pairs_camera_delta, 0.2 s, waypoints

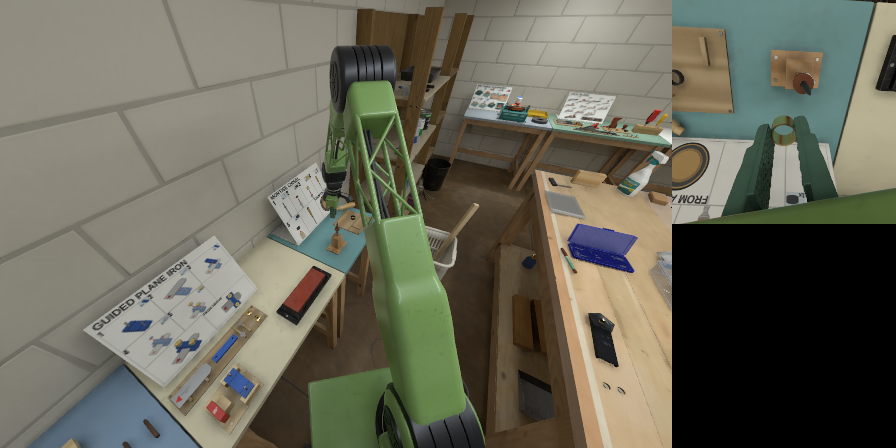R -12 -39 1100, -1 74 67, -21 65 -73, 22. Base. Head -9 42. Camera 884, 0 -75 -67

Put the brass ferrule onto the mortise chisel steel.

position x=+14 y=+11 z=-28 rotation rx=-0.1 ry=-1.4 rz=-1.3 grip=-22 | base forward=+0 left=+0 turn_left=+0.0
